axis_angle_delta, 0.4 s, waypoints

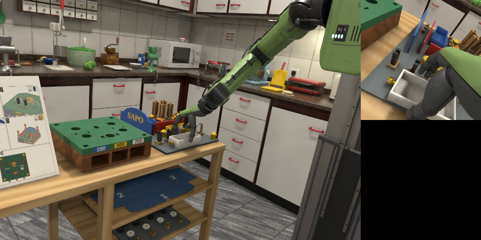R 274 -476 852, 17 4 -98, 31 -95 1, 72, tips 15 3 125, 24 90 125, 6 90 125, -10 41 66. Base. Camera 810 450 1225, -47 -84 -28, -88 45 12

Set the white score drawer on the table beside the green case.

position: 0.0 0.0 -1.4; rotation: 0.95 0.30 0.03 0.6; gripper: 7.2; thumb: 0.0 0.0 0.0; index: 0.0 0.0 0.0; middle: 0.0 0.0 0.0; ring: 0.0 0.0 0.0
base: 0.0 0.0 0.0
